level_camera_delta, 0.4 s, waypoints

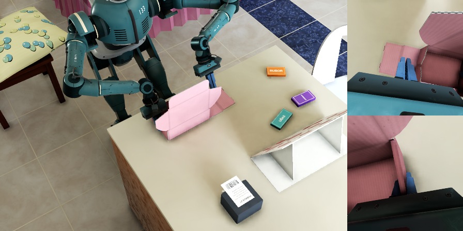R -129 1513 1142, 26 87 -42, -85 0 -53, 9. L 111 1421 1300, 27 87 -40, -83 0 -56, 3. Base. Camera 1536, -4 78 62, 100 5 0

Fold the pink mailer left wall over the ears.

R501504500499500499498 L569543541499501499503 B500500500
